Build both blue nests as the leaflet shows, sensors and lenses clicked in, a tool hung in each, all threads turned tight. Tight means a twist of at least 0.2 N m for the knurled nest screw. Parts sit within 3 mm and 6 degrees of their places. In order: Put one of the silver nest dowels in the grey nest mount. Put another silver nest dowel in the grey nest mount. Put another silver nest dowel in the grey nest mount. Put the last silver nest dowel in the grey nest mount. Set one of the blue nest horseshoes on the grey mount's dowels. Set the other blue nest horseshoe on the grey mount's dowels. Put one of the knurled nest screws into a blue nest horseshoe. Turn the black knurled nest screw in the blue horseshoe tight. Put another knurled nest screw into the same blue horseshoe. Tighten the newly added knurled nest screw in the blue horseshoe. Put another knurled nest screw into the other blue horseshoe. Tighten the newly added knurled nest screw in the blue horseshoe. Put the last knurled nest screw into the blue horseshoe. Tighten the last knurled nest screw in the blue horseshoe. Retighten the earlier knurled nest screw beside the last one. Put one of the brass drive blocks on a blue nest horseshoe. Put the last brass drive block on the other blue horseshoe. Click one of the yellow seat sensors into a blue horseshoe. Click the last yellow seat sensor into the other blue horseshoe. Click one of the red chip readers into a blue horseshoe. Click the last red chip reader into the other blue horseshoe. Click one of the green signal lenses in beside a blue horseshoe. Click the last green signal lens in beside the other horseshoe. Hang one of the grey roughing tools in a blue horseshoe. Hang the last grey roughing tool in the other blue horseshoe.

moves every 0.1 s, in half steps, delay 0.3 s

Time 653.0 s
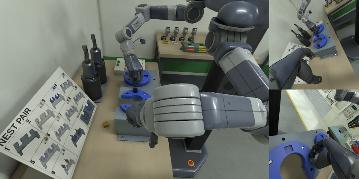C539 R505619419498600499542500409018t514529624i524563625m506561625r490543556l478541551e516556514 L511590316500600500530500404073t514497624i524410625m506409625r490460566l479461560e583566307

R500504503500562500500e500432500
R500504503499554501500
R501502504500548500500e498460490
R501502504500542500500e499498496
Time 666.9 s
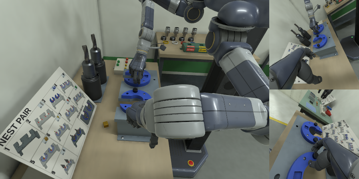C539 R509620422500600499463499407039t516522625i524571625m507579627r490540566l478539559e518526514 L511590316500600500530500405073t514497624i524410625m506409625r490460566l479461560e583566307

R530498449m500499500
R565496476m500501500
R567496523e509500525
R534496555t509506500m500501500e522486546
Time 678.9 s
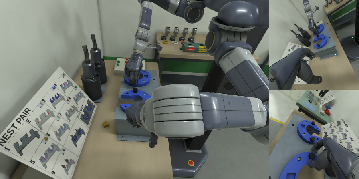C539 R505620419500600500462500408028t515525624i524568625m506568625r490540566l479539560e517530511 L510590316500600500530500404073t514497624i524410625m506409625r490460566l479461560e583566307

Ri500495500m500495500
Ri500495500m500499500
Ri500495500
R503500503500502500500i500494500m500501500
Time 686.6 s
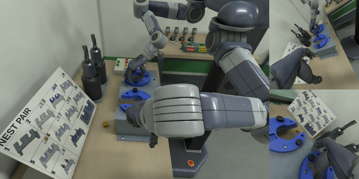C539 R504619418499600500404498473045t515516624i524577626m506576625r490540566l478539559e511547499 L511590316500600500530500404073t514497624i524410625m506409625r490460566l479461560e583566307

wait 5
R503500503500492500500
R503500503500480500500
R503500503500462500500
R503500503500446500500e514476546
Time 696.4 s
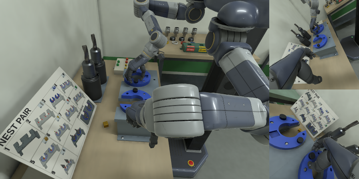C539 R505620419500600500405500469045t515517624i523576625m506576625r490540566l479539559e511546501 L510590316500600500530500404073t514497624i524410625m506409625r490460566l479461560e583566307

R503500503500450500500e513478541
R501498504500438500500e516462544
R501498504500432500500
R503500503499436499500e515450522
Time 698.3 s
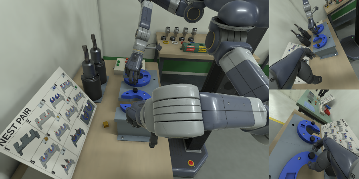C539 R505620419500600500461500408044t515517624i523576625m506576625r490540566l479539559e517529512 L511590316500600500530500404073t514497624i524410625m506409625r490460566l479461560e583566307

Rt499503500i500496500m500496500
Rt499504500i500496500m500496500
Ri500496500m500496500
Rt500504500i500496500m500496500
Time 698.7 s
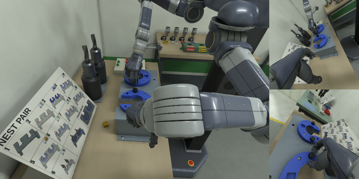C539 R505620419500600500461500408032t516523624i523570625m506569625r490540566l479539559e517529511 L511590316500600500530500404073t514497624i524410625m506409625r490460566l479461560e583566307

Rt500504500i500496500m500496500
Rt500504500i500496500m500496500
Rt500499500i500501500m500496500
Rt501506498i500497499m500498499
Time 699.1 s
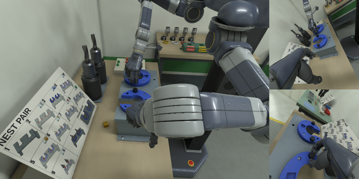C539 R505620419500600500461500408024t515526624i523565625m506565625r490540566l479539559e517529511 L511590316500600500530500404073t514497624i524410625m506409625r490460566l479461560e583566307

Rt502521493i499490497m500492496r500500498l500500498
Rt503529490i498486496m500489495r500500497
Rt503527491m500489495l501500497
Rt503527490i498486495m499488494r500500497
Rr500500497l501501498
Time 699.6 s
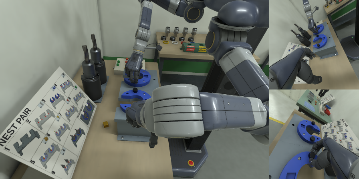C539 R505620419500600500461500408018t515529624i524563625m506562625r490540564l478539558e517529512 L510590316500600500530500404073t514497624i524410625m506409625r490460566l479461560e583566307

Rt503528489i497485495m499487494l501500498
Rr500500497l500500498
Rt503529488m500487494l500500498
Rt504530488i498484494m500486494r500501497l500500498
R501498501500502500500t504531487i498484494l500501498
R501498501500508500500r499501498
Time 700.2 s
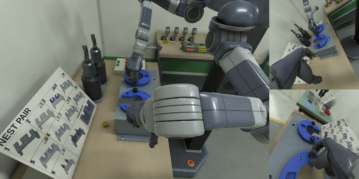C539 R505620420500600500461500408018t515530624i524563625m505562624r490540560l479540555e517529512 L511590316500600500530500404073t514497624i524410625m506409625r490460566l479461560e583566307

R503500500499512501500t504532486i496484494m499485493r499501498l500501499
R503500500499516501500l500501499
R501498501500520500500t506536483i496482493m499483492r500501499e497518500
R499498501500522500500r500502499l500501499
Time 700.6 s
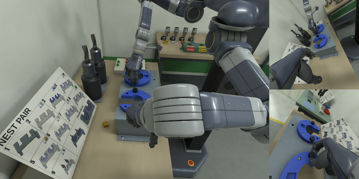C539 R505620420500600500458500409018t515530624i525562625m506562625r490541557l479541552e517531512 L511590316500600500530500404073t514497624i524410625m506409625r490460566l479461560e583566307

R500498500500520500500
R499498501500516500500
R499498501501510501500
hold
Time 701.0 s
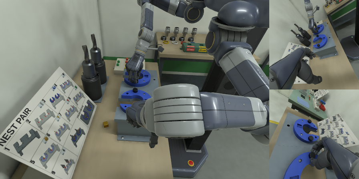C539 R505620419500600500445500416017t512531624i523562625m504561625r490543556l478542551e516535513 L511590316500600500530500404073t514497624i524410625m506409625r490460566l479461560e583566307

hold
R499498501499504501500t511536484
R499498501499508501500
R499498501500510500500
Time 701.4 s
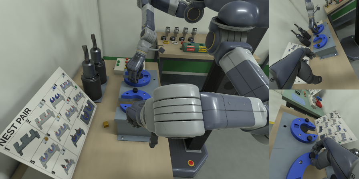C539 R505620419500600500441500420016t510531623i523562625m504562625r490543556l478542551e516536513 L511590316500600500530500404073t514497624i524410625m506409625r490460566l479461560e583566307

R499498501500512500500
R499498501500514500500t513536483
R497498503501514501500e496502490
R497498503501516501500
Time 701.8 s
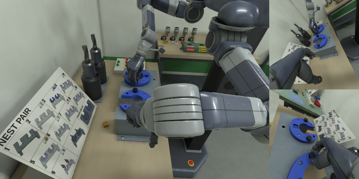C539 R505620419500600500436500423016t510531623i523561625m504562625r490543556l478542551e515539513 L511590316500600500530500404073t514497624i524410625m506409625r490460566l479461560e583566307

R499498501500516500500
R499498501500514500500
R499498501500514500500t516536483i497482493
R499498504501516501500
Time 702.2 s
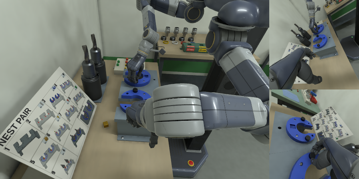C539 R505620419500600500430500429016t509531623i523561625m504561624r490543556l478542551e515540511 L511590316500600500530500404073t514497624i524410625m506409625r490460566l479461560e583566307

R499498504501516501500
R500498503500516500500
R500498503500516500500t518536482i497483492
R499498504501516501500
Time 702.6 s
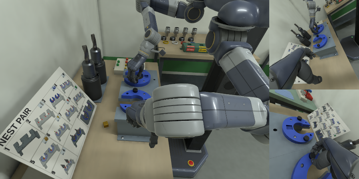C539 R505620419500600500422500437015t508531623i524560625m504561625r490543556l478542551e514542510 L511590316500600500530500404073t514497624i524410625m506409625r490460566l479461560e583566307

R500498503501516501500t519536482i496483492m501483491e494502486
R499498501500516500500
R499498501500514500500t520535483i495481492
R503498500500514500500t519536482m501486493
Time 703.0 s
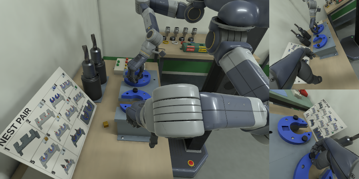C539 R505620419500600500416500446014t508532623i525560624m504561624r490543556l478542551e513544508 L511590316500600500530500404073t514497624i524410625m506409625r490460566l479461560e583566307

R504498499500514500500
R503498497500514500500
R507498493499514499500m500491496e494500480
R508498491500514500500
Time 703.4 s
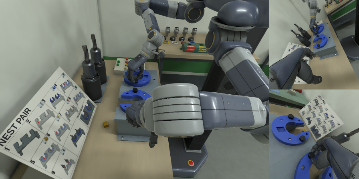C539 R504620420500600500411500455015t511531623i523563625m505558623r490543556l478542551e513545506 L510590316500600500530500404073t514497624i524410625m506409625r490460566l479461560e583566307

R508498491500514500500
R507498490499510499500
R507498490499506499500t517536482i498478491m499494497
Ri498477490m499498499
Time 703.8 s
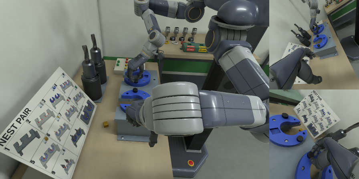C539 R504620421499600500407500463013t512531623i523563625m506555622r490543556l478542551e512545503 L510589317500600500530500404073t514497624i524410625m506409625r490460566l479461560e583566308

Rt516535482m499500500
Rm500502502
hold
Rt513527489i499482493m500502501
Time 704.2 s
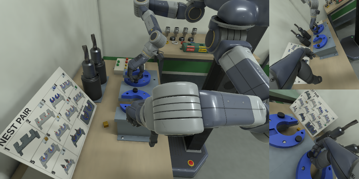C539 R504620421499600501405500469009t513533623i522563625m505550620r490543556l478542551e512546502 L510589317500600500530500404073t514497624i524410625m506409625r490460566l479461560e583566308

Rt505509497i500494498m500500499
Rt500499500i500501500
R507498487t501498500i499502500m500501500
Rt502498500i499503500m500503500
Rt502497500i500504500m500505501
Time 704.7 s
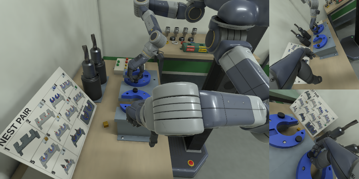C539 R504620421499600501405500469011t512532623i523564625m505551620r490543556l478542551e512546502 L510589317500600500530500404073t514497624i524410625m506409625r490460566l479461560e583566308

Rt503488500i501512500m500519503r500498504l500498504
Rt504485501m501524505l500499503
Rt502490501i501506500m502530505r500498507l501498506
R503500500500500500500t501497500i501501500m501513502r500499504l500500503
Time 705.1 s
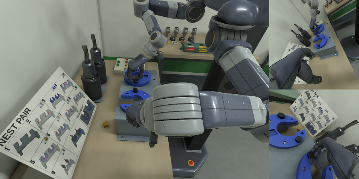C539 R504620421500600501405500469018t512527623i522568625m505552619r490543556l478542551e512546502 L510589316500600500530500404073t514497624i524410625m506409625r490460566l479461560e583566308

Rt500501500m501502501r500500504l500500503
Rt500502500r500500502l500500502
Rr500500502
Rr500500502
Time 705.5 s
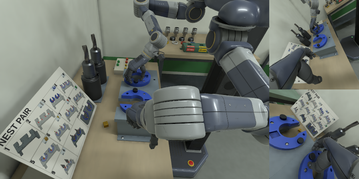C539 R505620419500600500405500469048t515516624i523576625m506580625r490541562l478540556e511546501 L511590316500600500530500405073t514497624i524410625m506409625r490460566l479461560e583566307

R503500500m500499500l501500501
Rr500499501
hold
Rl500499501
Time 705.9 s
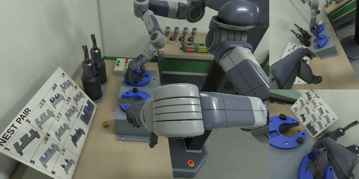C539 R505620419500600500405500469045t515517624i523576625m507577625r490541565l478540558e511546501 L511590316500600500530500404073t514497624i524410625m506409625r490460566l479461560e583566308

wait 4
R501486501t500496500i500504500m500504500
R502472507
R503466528500496500500
R502466552500490500500e521466568
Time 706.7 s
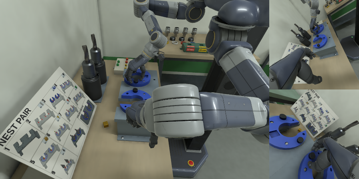C539 R505619419500600500405500469045t515517624i523577625m507577625r490540566l478539560e511546501 L510590316500600500530500404073t514497624i524410625m506409625r490460566l479461560e583566308

R503478581500488500500e537464591
R505492599500486500500e556474612
R505498605500486500500e571474616
R502500605500486500500e585470610
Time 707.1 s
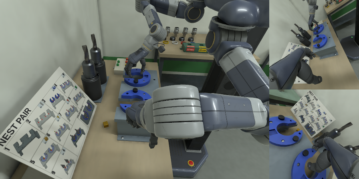C539 R505613430500600500407500463052t515514624i523580625m507580625r490540566l478539560e516539515 L511590316500600500530500404073t514497624i524410625m506409625r490460566l479461560e583566307

R502500605500486500500e598462597
R503500603500486500500e609472591
R505500605499486499500e620494580
R503500606499486499500e627502570
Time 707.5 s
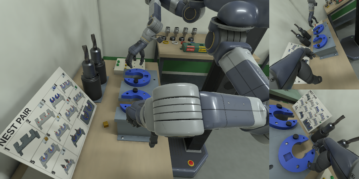C539 R505612453499600500412499453052t515514624i523580625m507580625r490540566l478539560e535533539 L510590316500600500530500404073t514497624i524410625m506409625r490460566l479461560e583566307

R502500607501486499500e620500549
R502498605503486500500e608488532
R500498603501486501500e601498522
R502500602500486500500e594520518
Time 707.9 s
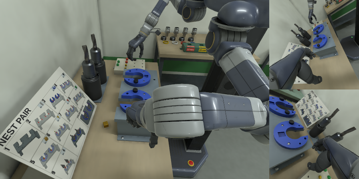C539 R505613476501600500417500444052t515514624i523580625m507580625r490540566l478539560e562532555 L511590316500600500530500404073t514497624i524410625m506409625r490460566l479461560e583566307

R502500602500486500500
R503502603500484500500
R505508602500484500500
R503516600500482500500e540552499
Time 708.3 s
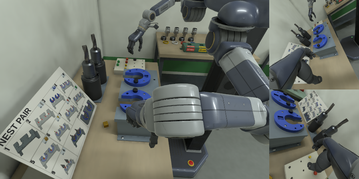C539 R505612499500600500423500436052t515514624i523580625m507580625r490540566l478539560e584535559 L511590316500600500530500404073t514497624i524410625m506409625r490460566l479461560e583566307

R502534593501480499500e520548500
R502550585501480499500e501554499
R501570568500482500500e491556497
R502586552501482501500
